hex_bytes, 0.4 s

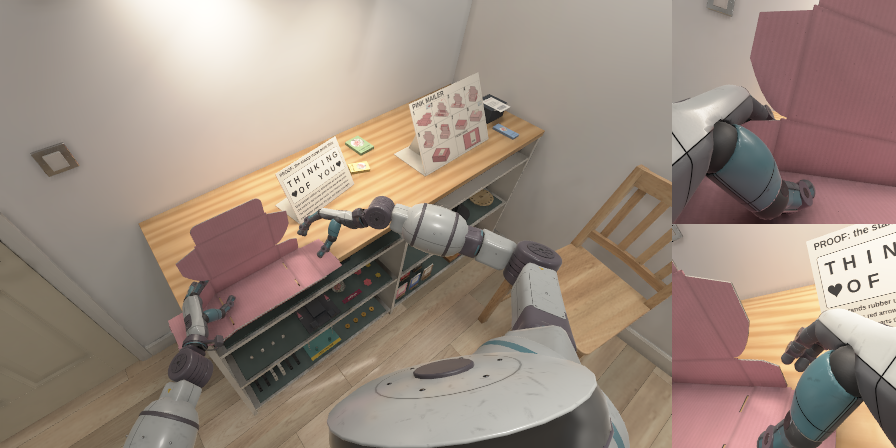R -91 920 729, -62 65 -44, -58 -1 82, 91, tips 22 2 154, 30 113 155, 6 114 155. L -373 968 559, 34 52 78, 69 42 -58, 57, tips 37 -24 152, 30 -101 154, 6 -103 154. Base. Camera 1839, -1 75 66, 100 1 0

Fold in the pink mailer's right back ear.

8558909D08188137FF3C980080080080080080080080080080080080080080080066C800800800800800800800800800800800800
